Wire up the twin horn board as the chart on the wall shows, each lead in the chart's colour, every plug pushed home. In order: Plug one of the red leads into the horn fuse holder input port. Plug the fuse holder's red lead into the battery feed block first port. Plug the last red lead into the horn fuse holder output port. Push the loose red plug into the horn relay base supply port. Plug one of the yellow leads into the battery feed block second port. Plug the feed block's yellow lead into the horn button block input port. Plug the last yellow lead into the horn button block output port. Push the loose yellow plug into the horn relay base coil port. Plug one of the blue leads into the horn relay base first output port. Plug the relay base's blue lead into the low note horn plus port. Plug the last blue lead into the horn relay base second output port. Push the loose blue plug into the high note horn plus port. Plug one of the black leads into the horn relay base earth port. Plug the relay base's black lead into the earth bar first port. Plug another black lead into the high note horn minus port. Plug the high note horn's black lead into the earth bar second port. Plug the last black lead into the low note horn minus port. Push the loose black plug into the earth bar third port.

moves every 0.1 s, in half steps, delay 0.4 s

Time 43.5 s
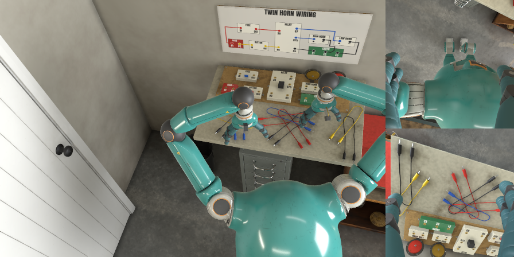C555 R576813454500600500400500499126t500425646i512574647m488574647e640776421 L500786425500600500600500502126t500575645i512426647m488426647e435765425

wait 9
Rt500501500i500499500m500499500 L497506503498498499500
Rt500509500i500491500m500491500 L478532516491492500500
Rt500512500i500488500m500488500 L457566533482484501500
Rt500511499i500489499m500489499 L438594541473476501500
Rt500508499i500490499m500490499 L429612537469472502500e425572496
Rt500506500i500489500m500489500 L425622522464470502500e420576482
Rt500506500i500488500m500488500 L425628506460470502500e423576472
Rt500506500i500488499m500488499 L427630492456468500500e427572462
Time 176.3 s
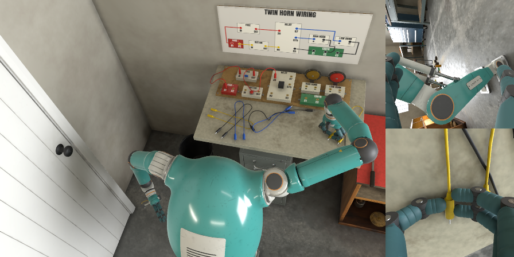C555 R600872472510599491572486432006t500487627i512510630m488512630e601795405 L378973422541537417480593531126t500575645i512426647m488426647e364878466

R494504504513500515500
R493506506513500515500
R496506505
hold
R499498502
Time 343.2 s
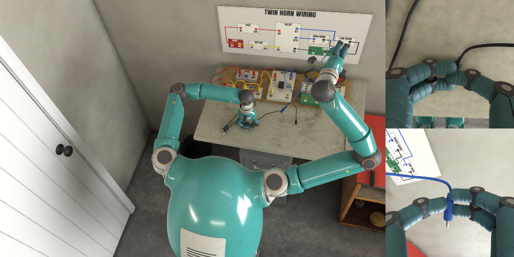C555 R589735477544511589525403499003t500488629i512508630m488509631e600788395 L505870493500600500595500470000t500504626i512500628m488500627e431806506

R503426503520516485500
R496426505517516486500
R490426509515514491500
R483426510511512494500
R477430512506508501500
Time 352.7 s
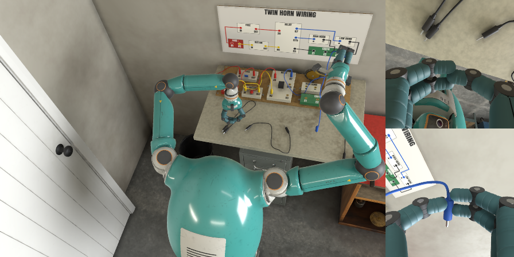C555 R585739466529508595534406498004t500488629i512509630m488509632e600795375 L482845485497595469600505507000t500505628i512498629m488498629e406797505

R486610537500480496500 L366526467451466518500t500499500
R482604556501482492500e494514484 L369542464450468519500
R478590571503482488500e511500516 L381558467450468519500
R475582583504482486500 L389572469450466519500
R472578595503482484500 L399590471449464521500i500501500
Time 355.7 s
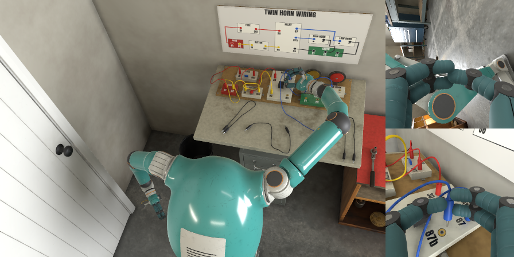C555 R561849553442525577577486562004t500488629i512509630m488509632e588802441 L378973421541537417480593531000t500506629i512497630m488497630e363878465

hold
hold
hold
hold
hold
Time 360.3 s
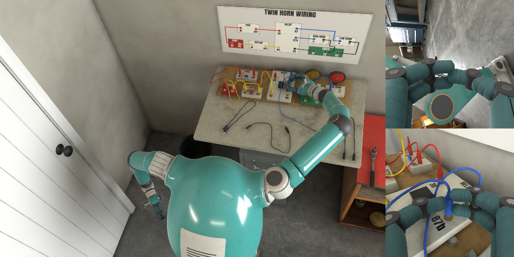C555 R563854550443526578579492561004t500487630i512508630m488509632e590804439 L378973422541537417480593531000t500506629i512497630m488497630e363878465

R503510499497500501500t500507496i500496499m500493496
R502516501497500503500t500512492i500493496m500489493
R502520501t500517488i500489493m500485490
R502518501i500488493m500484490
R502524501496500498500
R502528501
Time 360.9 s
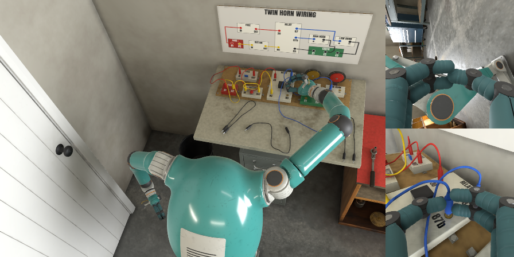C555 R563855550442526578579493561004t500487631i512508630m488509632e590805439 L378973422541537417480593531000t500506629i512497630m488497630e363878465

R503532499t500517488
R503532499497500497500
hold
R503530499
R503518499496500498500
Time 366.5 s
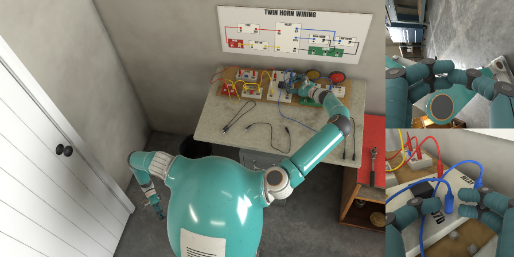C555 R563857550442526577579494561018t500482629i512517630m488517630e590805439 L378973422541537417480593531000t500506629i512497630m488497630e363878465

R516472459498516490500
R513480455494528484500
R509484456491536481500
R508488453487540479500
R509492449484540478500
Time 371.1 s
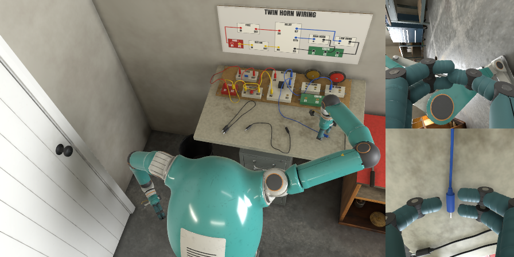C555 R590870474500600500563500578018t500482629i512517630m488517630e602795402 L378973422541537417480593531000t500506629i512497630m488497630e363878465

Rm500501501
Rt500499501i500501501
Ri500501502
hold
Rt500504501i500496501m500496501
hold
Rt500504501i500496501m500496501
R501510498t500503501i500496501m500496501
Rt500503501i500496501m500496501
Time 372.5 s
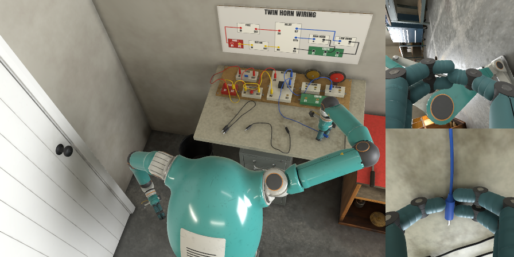C555 R590872474500600500564500577007t500487629i512511630m488512630e602795402 L378973421541537417480593531000t500506629i512497630m488497630e363878465

hold
hold
hold
hold
R502504496
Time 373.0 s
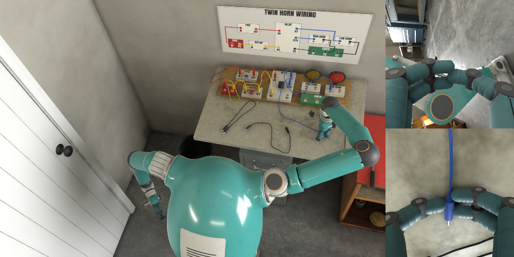C555 R590872474500600500564500577006t500487628i512510629m488511630e602795402 L378973422541537417480593531000t500506629i512497630m488497630e363878465

R502496496
R501484498
R500472500
R500474500
hold
R500498500
hold
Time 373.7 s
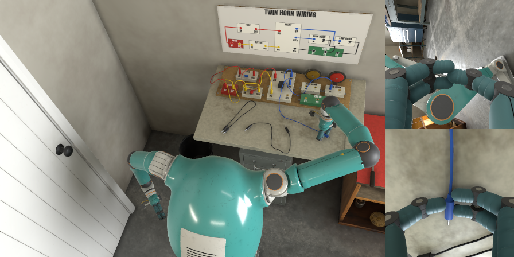C555 R591869474500600500564500577006t500487629i512510630m488511631e602795401 L378973422541537417480593531000t500506629i512497630m488497630e363877465

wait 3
R498462504t500504498i500497499m500496498
R499422508502500501500t500506497i500495498m500495497
R496402514512504512500m500494497
R496404518523508523500
R497412523532506527500
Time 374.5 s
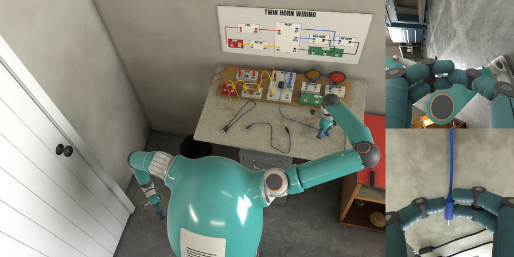C555 R591867474500600499564500577006t500487629i512510630m488511631e602794401 L378973422541537417480593531000t500506629i512497630m488497630e363878465

R496420529539498526500
R494428534546490520500
R491434540549484513500
R490440543550480505500
R488446547552478497500
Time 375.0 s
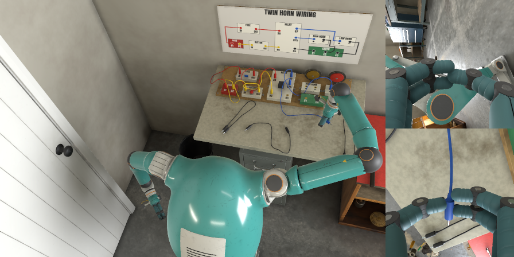C555 R589842479485597518566496575005t500488629i512510630m488510630e602795393 L378973422541537417480593531000t500506629i512497630m488497630e363878465

R486452553552480490500
R483452558552480486500
R482456566551482483500
R481458579552486481500
R477462592550494485500
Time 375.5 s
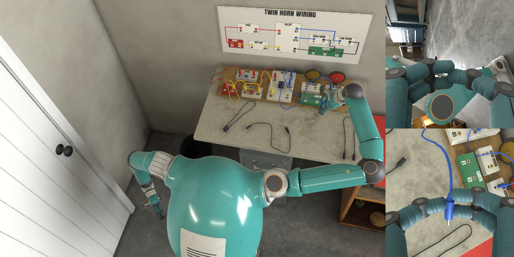C555 R586825491473579555554465577005t500488629i512510630m488510630e603797386 L378973422541537417480593531000t500506629i512497630m488497630e363878465

R474464604547500488500e496480549
R472474614542502494500e492474568
R473484621538504499500e486476586
R479508622533504499500e482484597
R482526615531502494500e476486599
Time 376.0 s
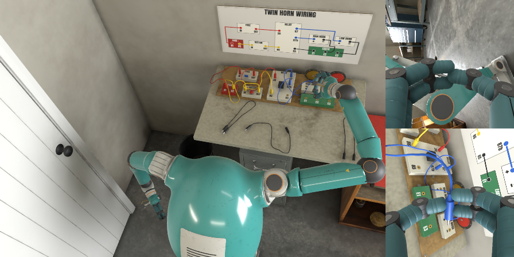C555 R581813512475550583538426556005t500488629i512510630m488510630e603795392 L378973422541537417480593531000t500506629i512497630m488497630e363877465

R493550585522502490500e470476583
R506566551514502489500e468472562
R518568530510506493500e474482550
R525580513502514516500e488506536
R527594499493522545500e501524522
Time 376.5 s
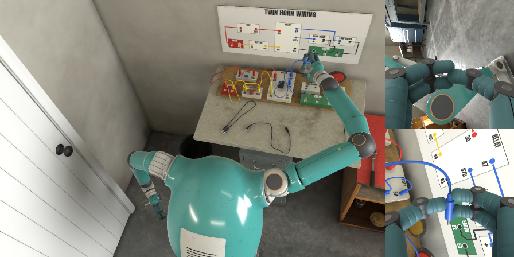C555 R574813543478523595535411530005t500488629i512510630m488510630e597790416 L378973422541537417480593531000t500506629i512497630m488497630e363878465

R524582491490524561500e508530512
R516562489492524568500e508526506
R511548490493524571500e510528502
R510544493492522568500e510530502
R509542495494518569500e511532500
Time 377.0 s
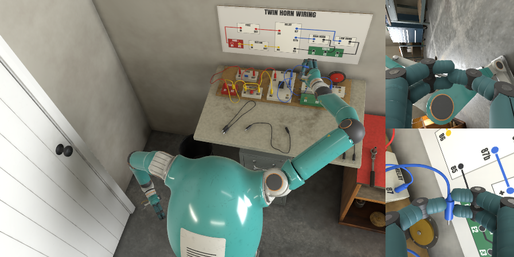C555 R580834548486519597552418523005t500488629i512510630m488510630e595792424 L378973422541537417480593531000t500506629i512497630m488497630e363878465

R506536496495516566500e512534499
R503530499496512555500e509530500
R502520501496508538500
R499508502498504519500
hold
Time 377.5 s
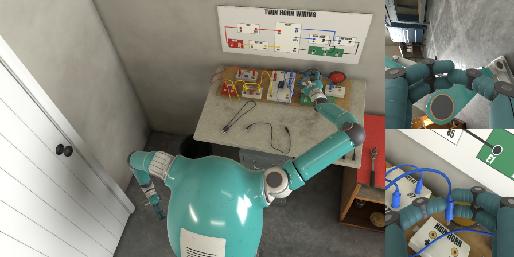C555 R583846546493519598594468513005t500488629i512510630m488510630e598800424 L378973422541537417480593531000t500506629i512497630m488497630e363878465

R500500500
hold
hold
hold
hold
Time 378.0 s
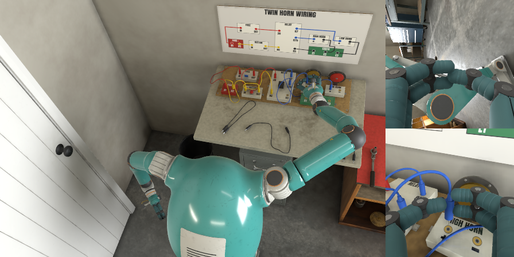C555 R583850546493519598599492509005t500488629i512510630m488510630e598803424 L378973422541537417480593531000t500506629i512497630m488497630e363877465

hold
R501508498501500503500
R501516498500498504500t500505498i500496498m500495498
R501518503500498504500
R499512506t500504498m500496498
R498512505i500497499
R499510502
R502508496m500496498
R501504494
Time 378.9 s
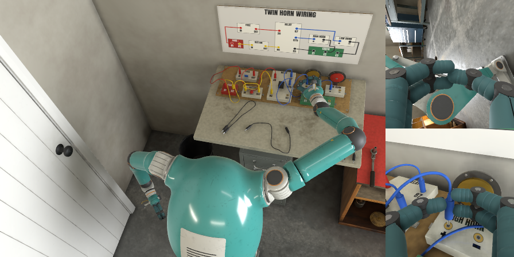C555 R583853547492519598599494510005t500488629i512510630m488511631e599806425 L378973422541537417480593531000t500506629i512497630m488497630e363878465

R500504491
R500504489
R501506487t500504498
R502504490
R501504494
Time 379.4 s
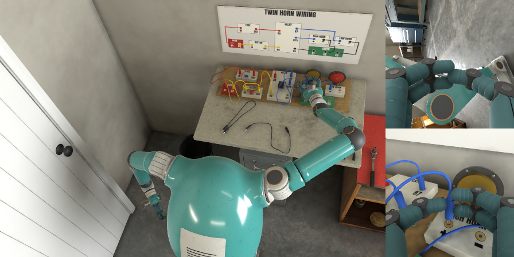C555 R583854546492519598599494510005t500488629i512510630m488511631e599806425 L378973422541537417480593531000t500506629i512497630m488497630e363878465

hold
hold
hold
hold
R500508500t500505497i500496498m500495498
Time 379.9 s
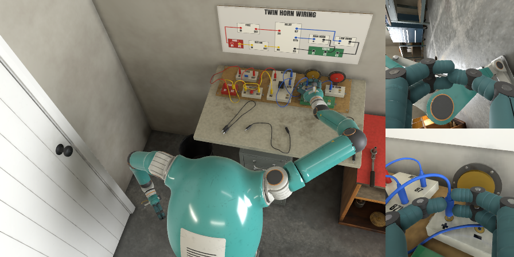C555 R583855544492519598599494510005t500488629i512509630m488510631e600806423 L378973422541537417480593531000t500506629i512497630m488497630e363878465

R500516500t500510494i500492495m500491495
R500520500t500515490i500488493m500487492
R500520500497500501500
R500524500t500515490
R501530498496500500500i500489494
R501530498m500486492
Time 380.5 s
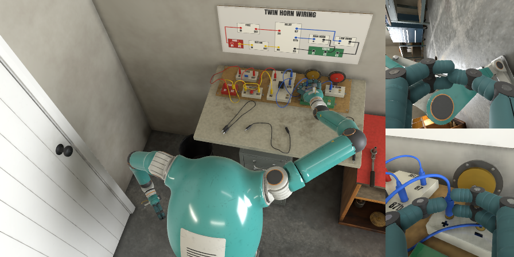C555 R583856544492518598599494509004t500488629i512508630m488510631e600807424 L378973422541537417480593531000t500506629i512497630m488497630e363878465

R501532498494500499500
hold
R501530498
R501518498497500501500
R501506498500500500500
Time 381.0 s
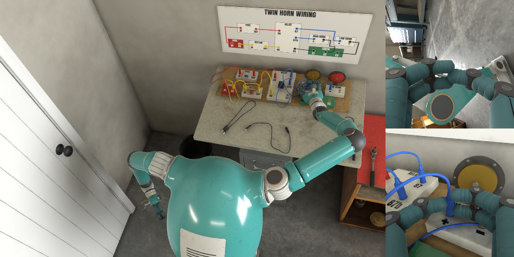C555 R583857545492519598599495509004t500488629i512508629m488510631e599808424 L378973421541537417480593531000t500506629i512497630m488497630e363878465

R501504498
hold
hold
hold
hold
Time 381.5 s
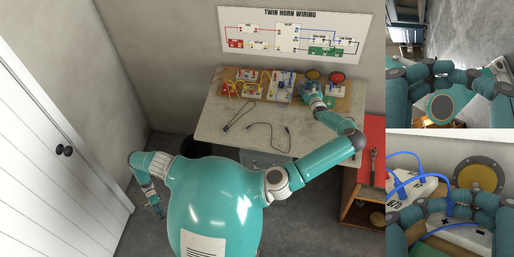C555 R583857544492519598599495509004t500488629i512508630m488510631e599807424 L378973422541537417480593531000t500506629i512497630m488497630e363878465

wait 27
Rt500516489i500488493
Rt500513491i500490495m500488493
R500502500t500505496i500498498m500496497
Rt500496500i500507501m500505499
Rt500493501i500509501m500508500
Rt500492501i500509501m500508500
Rt500496500i500505500
Ri500502500m500502500
hold
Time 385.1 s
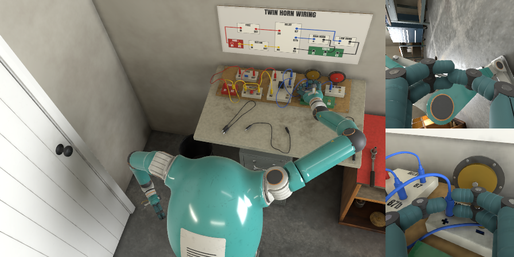C555 R583858544492519598599495509011t500485629i512513630m488513630e599807424 L378973422541537417480593531000t500506629i512497630m488497630e363878465

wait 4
R501496498
R501488494
R502478486
R502468477
R491464470497496503500
R474466465490488509500
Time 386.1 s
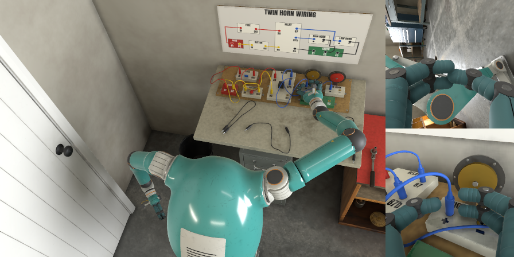C555 R583857544492519598599495509020t500481629i512518630m488518630e600807423 L378973422541537417480593531000t500506629i512497630m488497630e363877465

R460472467483482514500
R453478473477478518500
R448484475472476518500
R441486474466474518500
R429488473460476515500
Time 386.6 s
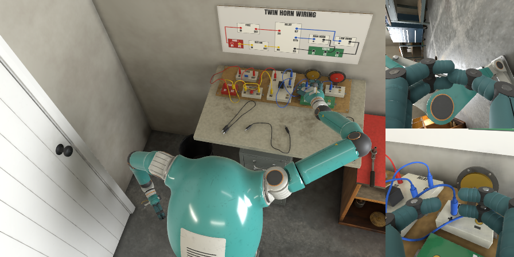C555 R580849537486523596599499515020t500481629i512518630m488518630e602802413 L378973422541537417480593531000t500506629i512497630m488497630e363878465

R419488471458478512500e490478518
R411490469455482509500
R406496470452488505500
R399498471450494500500
R397502470450500495500e453442562
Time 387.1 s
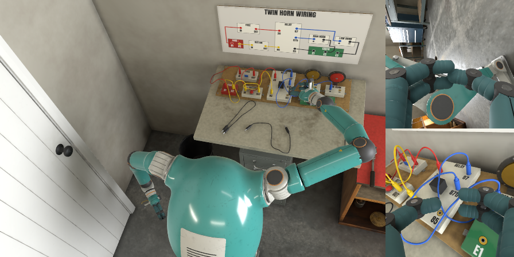C555 R563845529461546580592522532020t500481629i512518630m488518630e602800412 L378973422541537417480593531000t500506629i512497630m488497630e363877465

R395504471449506491500
R397506472451512487500
R400510474454518484500
R402514474458524481500
R404516475459530478500
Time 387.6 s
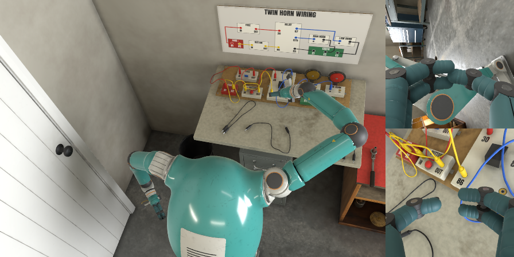C555 R536845520456575549590536525020t500481629i512518630m488518630e591787426 L378973421541537417480593531000t500506629i512497630m488497630e363878465

R408520477462534477500
R407524479466538478500e387480568
R410528480468542477500e380490563
R415532480471546476500e376498555
R420536482475550478500e378506545
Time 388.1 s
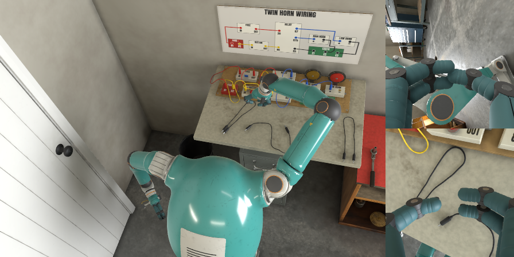C555 R510849512478595521597524492020t500481629i512518630m488518630e566773445 L378973422541537417480593531000t500506629i512497630m488497630e363877465

R430540485480550480500
R448538488489540484500
R466534492494528489500
R486518496498514495500
hold
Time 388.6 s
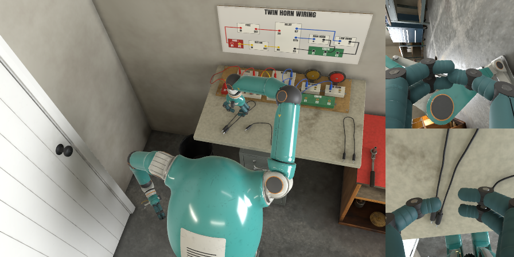C555 R488858506502600498586497450020t500481629i512518630m488518630e535774459 L378973422541537417480593531000t500506629i512497630m488497630e363877465

R500500500
hold
hold
hold
hold
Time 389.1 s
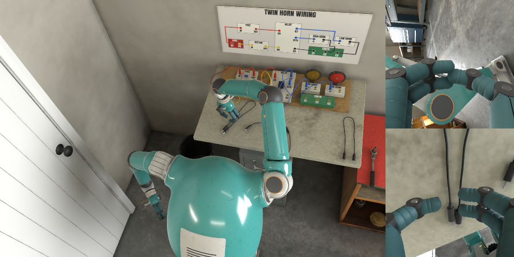C555 R483864505508599493576489436020t500481629i512518630m488518630e527776461 L378973422541537417480593531000t500506629i512497630m488497630e363878465

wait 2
R498518495498500499500
R497534492496498498500
R497536492
R499528497
R500520500
R500514500
hold
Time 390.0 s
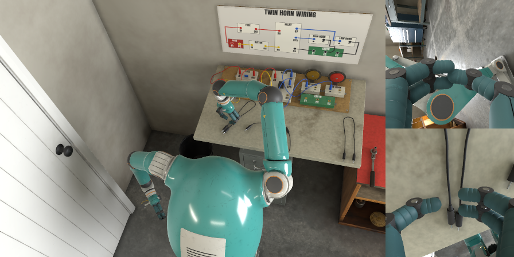C555 R482868503509599492576488437020t500481629i512518630m488518630e527779463 L378973422541537417480593531000t500506629i512497630m488497630e363878465

Rm500499500
hold
Rt500499502
hold
Rt500504501i500495500m500495500
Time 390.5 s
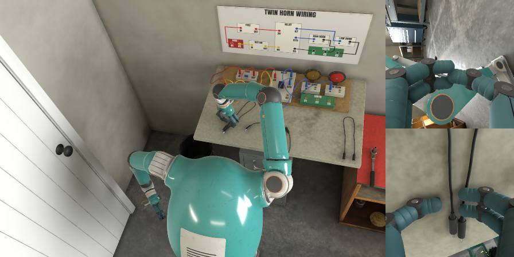C555 R482872503509599492576488437019t500482628i512518630m488518630e526780463 L378973422541537417480593531000t500506629i512497630m488497630e363878465

hold
R503506499i500495500m500495500
Rt500502501i500495500m500495500
Rt500502501i500495500
Rt500502501i500495500m500495500
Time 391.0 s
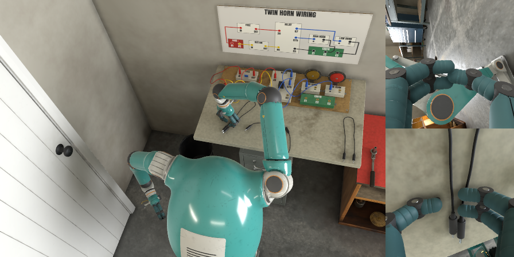C555 R482872503509599492577488437014t500484628i512516631m488515630e526780463 L378973422541537417480593531000t500506629i512497630m488497630e363878465

Rt500503501i500495500m500495500
Rt500503501i500495500
Rt500503501i500495500m500495501
Rt500503501i500495500
Rt500504501i500495500m500500501
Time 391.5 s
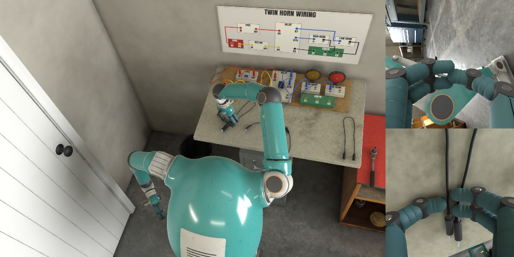C555 R482872503509599492577488437004t500488629i512509631m488509630e526780463 L378973422541537417480593531000t500506629i512497630m488497630e363878465

Rt500504500m500501500
Rt500505500i500496499
Rt500501499i500497498m500498499
Rt500502497i500495497m500496498
Rt500504496i500494496m500494497
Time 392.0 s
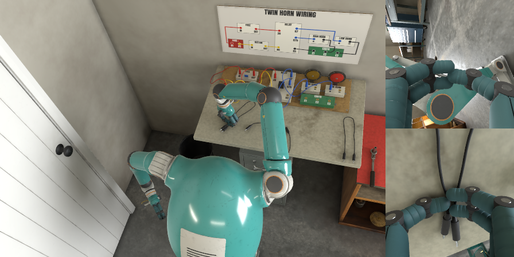C555 R482872503509599492577488437000t500492630i512504632m488507631e526780463 L378973422541537417480593531000t500506629i512497630m488497630e363878465

Rt500505497
Ri500494497m500496499
hold
hold
hold
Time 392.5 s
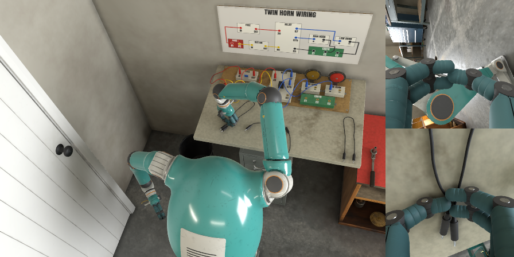C555 R482872503509599492576488437000t500493629i512503631m488506629e526780463 L378973422541537417480593531000t500506629i512497630m488497630e363878465

hold
R499502508
R496496524
R495494535
R494496539
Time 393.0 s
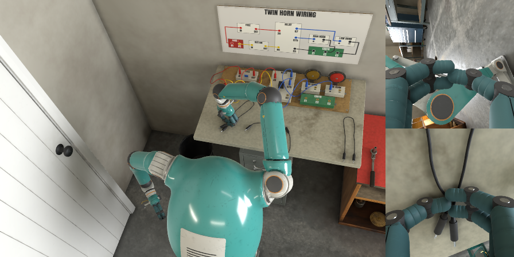C555 R482872503509599492577488437000t500493629i512503631m488505630e526780463 L378973422541537417480593531000t500506629i512497630m488497630e363878465

R494498539
R494498539
R494498539
R494498539501500498500
R495502531
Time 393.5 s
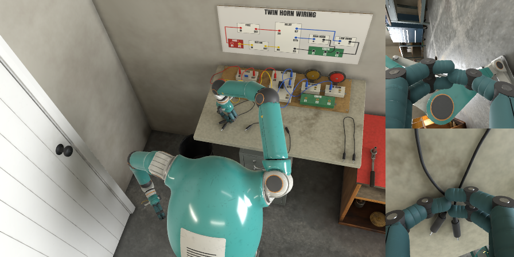C555 R481871511509599492576488437000t500493629i512503631m488505630e523785466 L378973422541537417480593531000t500506629i512497630m488497630e363878465

R498506514
R501506503
R500504500
hold
hold
